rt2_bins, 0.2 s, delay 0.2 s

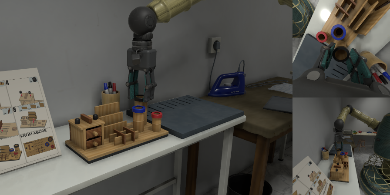R 654 106 122, 1 0 -100, 97 23 1, 46. Camera 21 766 377, 65 -71 -28, -73 -68 2

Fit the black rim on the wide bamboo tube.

0 128 128 125 128 128 128 173
